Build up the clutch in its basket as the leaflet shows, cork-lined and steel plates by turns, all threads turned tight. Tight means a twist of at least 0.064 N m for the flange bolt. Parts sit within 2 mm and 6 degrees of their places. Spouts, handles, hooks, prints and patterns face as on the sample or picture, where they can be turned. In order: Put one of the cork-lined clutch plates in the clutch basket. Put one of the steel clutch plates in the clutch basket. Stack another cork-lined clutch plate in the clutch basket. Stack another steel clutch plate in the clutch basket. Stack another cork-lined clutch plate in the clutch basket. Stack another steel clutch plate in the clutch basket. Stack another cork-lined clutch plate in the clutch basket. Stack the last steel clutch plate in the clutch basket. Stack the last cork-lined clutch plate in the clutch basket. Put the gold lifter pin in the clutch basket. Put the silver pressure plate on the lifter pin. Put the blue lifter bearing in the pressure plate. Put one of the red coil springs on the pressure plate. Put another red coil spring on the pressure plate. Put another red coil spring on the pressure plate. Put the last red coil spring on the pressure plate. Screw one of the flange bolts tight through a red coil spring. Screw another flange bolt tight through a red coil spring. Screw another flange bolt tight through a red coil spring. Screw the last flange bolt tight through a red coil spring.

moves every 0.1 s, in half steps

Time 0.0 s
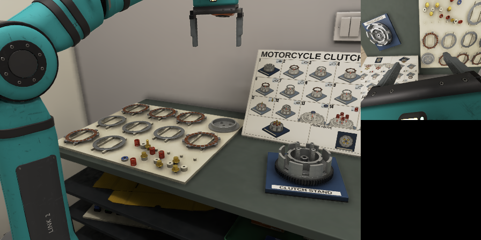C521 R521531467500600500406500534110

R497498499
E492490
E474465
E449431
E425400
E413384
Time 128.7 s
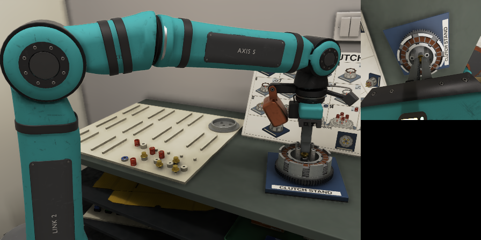C521 R571592425500600500472500404006

R498506499
hold
R498500499500500500512
hold
hold
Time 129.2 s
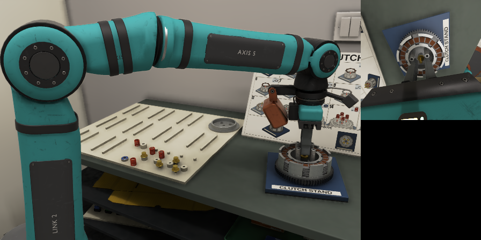C521 R571593425500600500472500404018

R498498499
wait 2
R498482499
R496464501
R490444509
R478434525500502500500
R457450554499504498500
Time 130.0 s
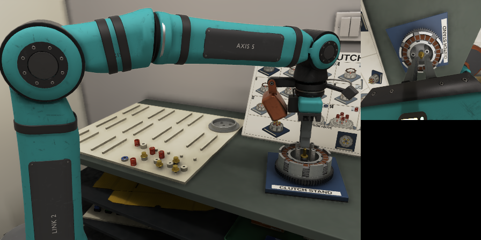C521 R570587426500600500472500404018

R437474583500508500540
R421496607500510500540
R413508619500512500540
R410514624500514500540
R405514625502514499540
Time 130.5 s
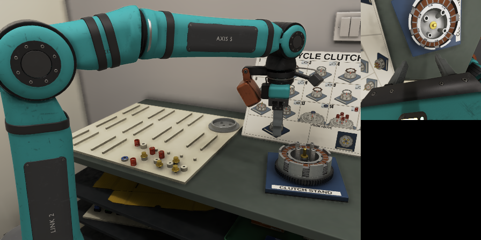C521 R557585445500600499466499406081

R405514626502514499524
R405514626502512499500
R407514626503512501500
R409516628501512502500
R416516631501512502500
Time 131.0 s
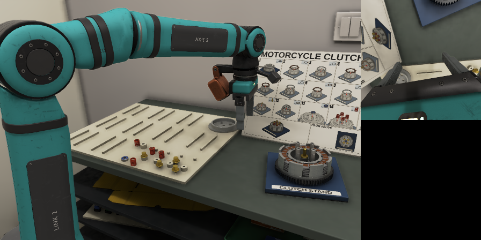C521 R540588468500600500458500409105

R429518637501514502500
R450520644503514501500
R469526648503514501500
R483534638502512499500
R491544619502510499500
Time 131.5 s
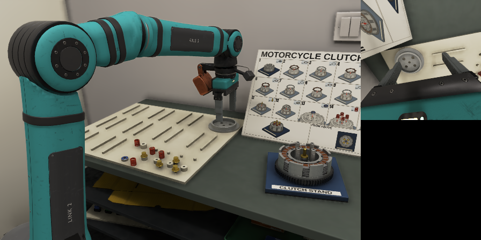C521 R530593495500600500450500413105

R495542588500508500500
R498534559
R499520533
hold
hold
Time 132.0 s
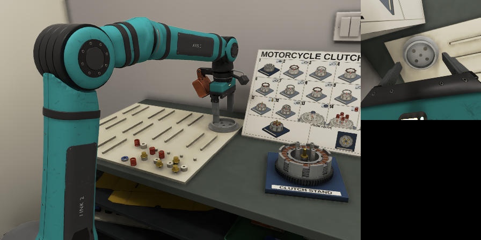C521 R530599507500600499447499415105

hold
hold
R499506498
R498516497
R498526497
R498530497
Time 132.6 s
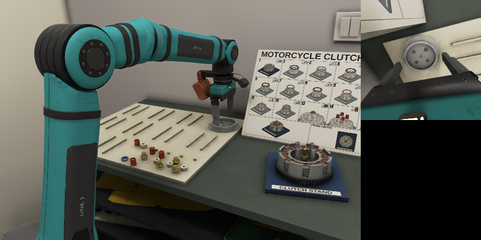C521 R530602507500600500447500415105

R498530497
R499526498
hold
hold
hold
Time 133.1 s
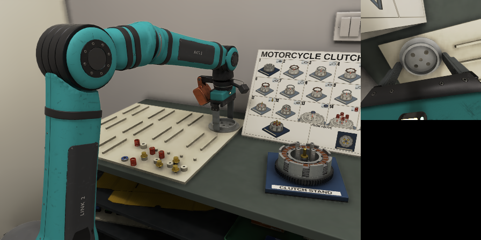C521 R530606507500600500447500415105

hold
R499498498502500499460
R499498498502500499460
R497498499502500499460
R497498499500500500490
R497494499500500500490
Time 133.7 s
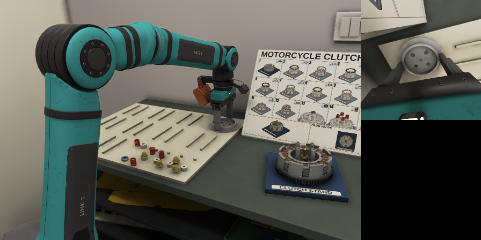C521 R530606507500600500447500415089

R497484499500500500490
R497472499
R499456498
R499454498
R499458498
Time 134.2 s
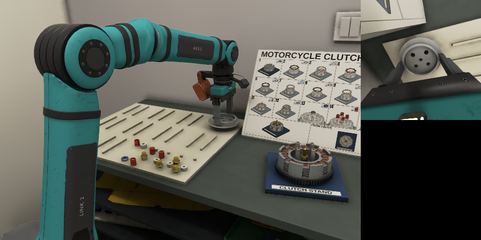C521 R530601507500600500447500415089

R497468499
hold
hold
hold
hold
R494484487
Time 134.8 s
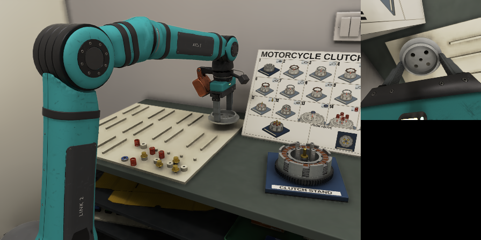C521 R530598507500600500447500415089

R489470474500498500500
R479444447500494500500
R470426425500490500500
R466426401500488500500
R471440387500488500500
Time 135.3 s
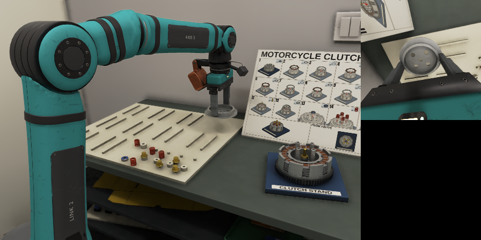C521 R526588496500600500451500413089

R502460379500488500500
R537476375500488500500
R568484376500488500500
R583488375500488500500
R590488374499488498500
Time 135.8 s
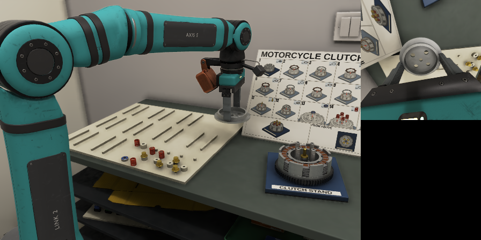C521 R535584473499600501458501409089

R591488374499486498500
R594488373497486499500
R594490373497486499500
R594490374497488499500
R593490373499488498500
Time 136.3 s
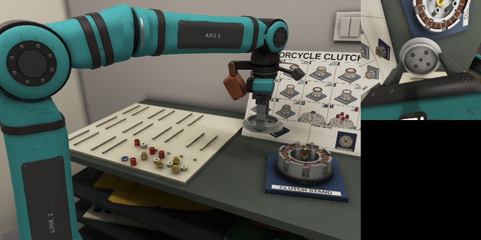C521 R552583449500600501467500406089

R592488373499488498500
R590490376499486498500
R582494389497488499500
R569502406498490499500
R548512434
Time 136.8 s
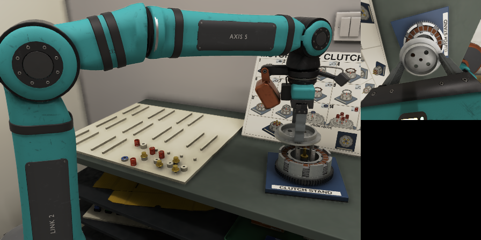C521 R568582428500600500474500403089

R527520462
R512518482
R502510493
hold
hold
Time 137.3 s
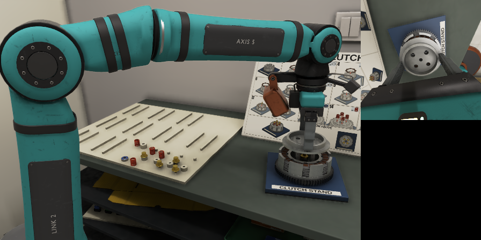C521 R571585425500600500475500403089

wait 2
R498500499
R498502499
R498506499
R498510499
R498512499
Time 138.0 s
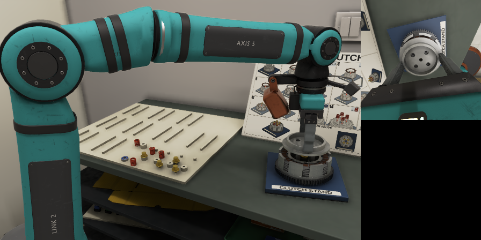C521 R571587425500600500475500403089

R498512499
R498512499
R498512499
R498512499
R498512499
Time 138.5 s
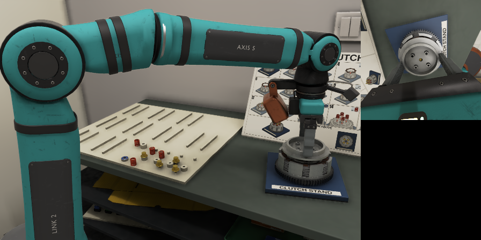C521 R571590425500600500475500403089

R498512499
R498512499
R498512499
R498510499
R498506499
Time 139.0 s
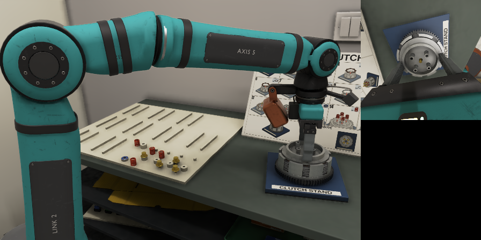C521 R571593425500600500475500403089

R498502499500500500511
hold
hold
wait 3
R498482501
R494464500
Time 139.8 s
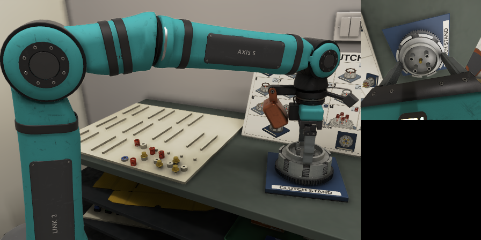C521 R571593425500600500475500403100

R480444503
R461436508502502499460
R424454518502504499460
R389478527500506500460
R362500533500506500460
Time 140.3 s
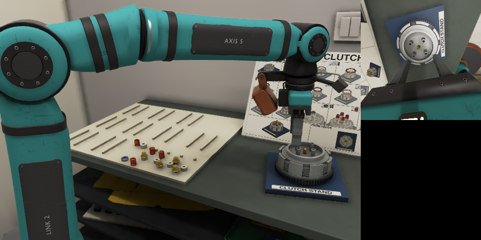C521 R562585427500600500473500404054

R348510536500506500500
R344514536500508500500
R342516536500508500500
R342516538501508502500
R339516536501508502500
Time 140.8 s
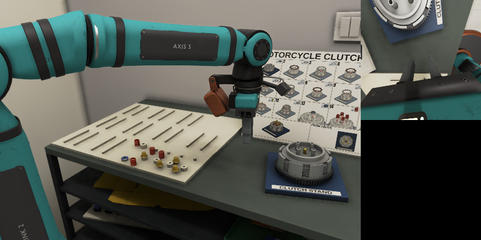C521 R534587434501600500469500405033

R340516538503508501500
R340516538503508501500
R341516537503508501500
R341516537501508502500
R343518538501508502500
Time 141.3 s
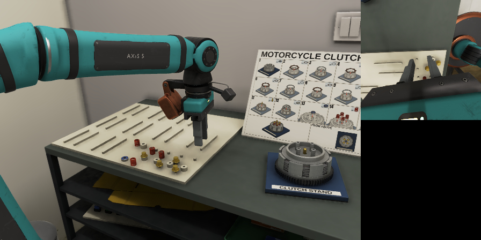C521 R504591441501600500464500407033

R341518538501508502500
R343518538501508502500
R342516537501508502500
R342516537501508502500
R343520536501508502500
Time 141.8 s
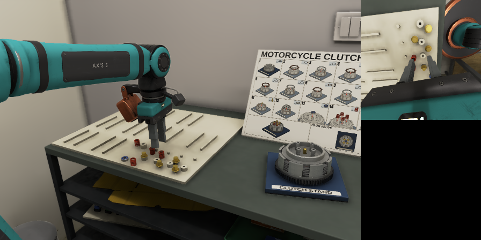C521 R475594449501600500459500409033

R356530532501508502500
R374540528
R406540521501504502500
R436534516501504502500
R464522509
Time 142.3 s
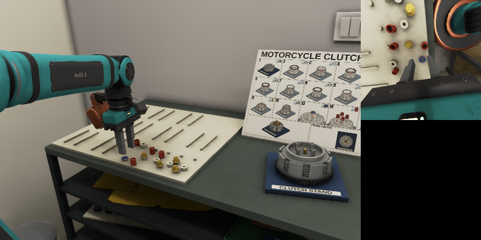C521 R452601454501600499455500411033

hold
hold
hold
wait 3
R501500497
hold
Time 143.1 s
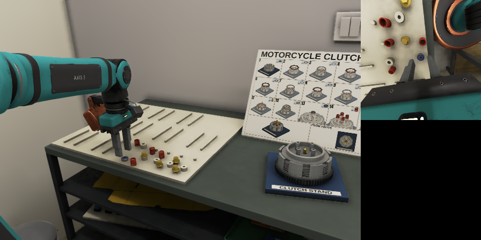C521 R450603455500600500454500411033

hold
R502506499502490499500
R500512500500480500500
R500520500500472500500
R499524498500470500500
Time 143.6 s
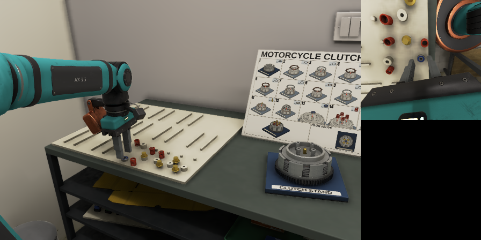C521 R450605455500600500463500407033

R499524498500476500500
R499522498
hold
R499508498
hold
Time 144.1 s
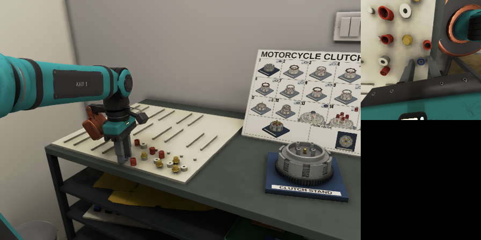C521 R450608455500600500471500404033

hold
R499498498500500500467
hold
hold
hold
R499490498
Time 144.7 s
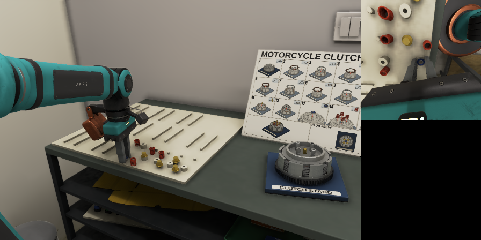C521 R450609455500600500471500404021

R499476498
R499464498
R499458498
R499464498
hold
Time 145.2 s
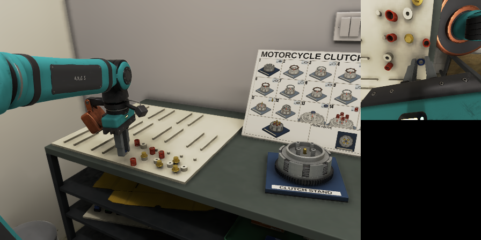C521 R450603455500600500471500404021

R499488498
hold
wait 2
R511486497
R527472492
R556448485
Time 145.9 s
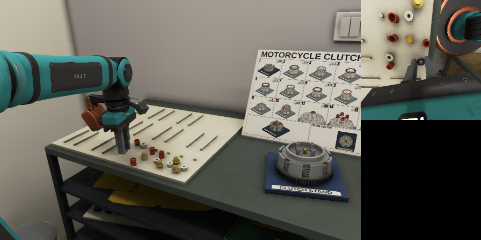C521 R452601454500600500471500404021

R583432477
R612428470
R631438464
R645456462
R651470459499500498500
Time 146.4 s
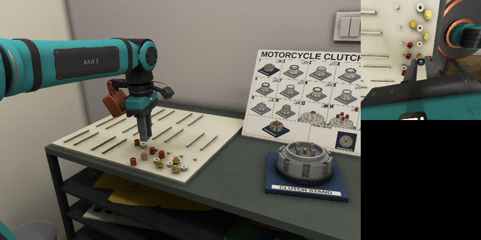C521 R471589450499600500471500404021

R655482459
R657488459
R659490458
R658492457
R658492457
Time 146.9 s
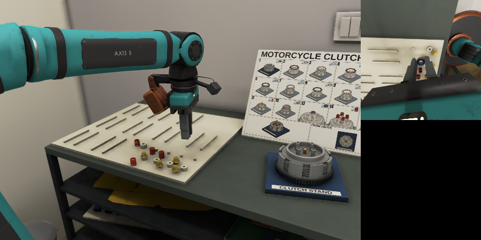C521 R501587443499600500471500404021

R656492457
R656492457499498498500
R656492457
R656492457
R657492458
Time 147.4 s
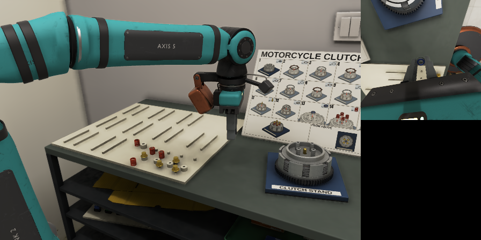C521 R530585435499600501472500404021

R659492460
R657492460
R653492460
R643494462
R620506467
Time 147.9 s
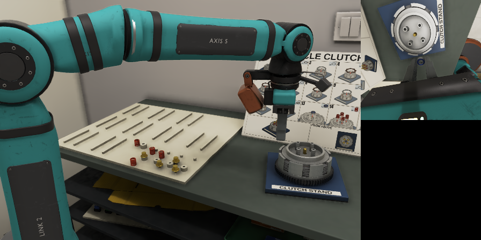C521 R559584428499600501472500404021

R591518476
R556528484
R527532492
R510524497
hold
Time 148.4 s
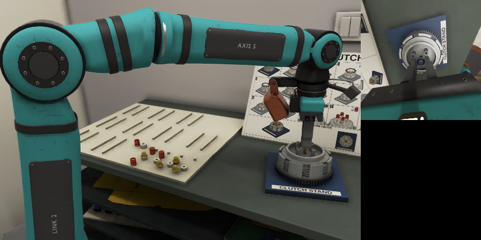C521 R571589425500600500472500404021

R499504498
hold
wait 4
R496496499
hold
hold
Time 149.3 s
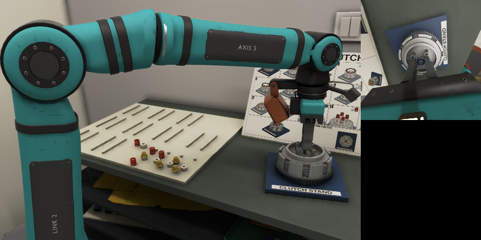C521 R571590425500600500472500404021

R496498499
R496500501
R496504501
R496508499
R498510499
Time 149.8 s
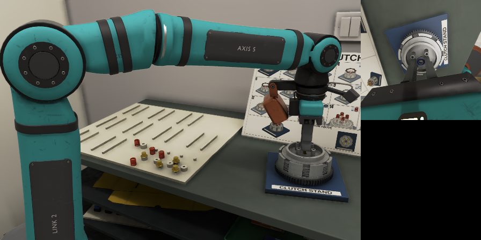C521 R571591425500600500472500404021

R498510499
R498510499
R498510499
R498510499
R498510499
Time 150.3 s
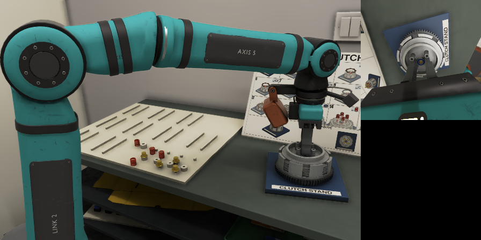C521 R571593425500600500472500404021

R498508499
hold
R498500499500500500510
R498498499500500500508
hold
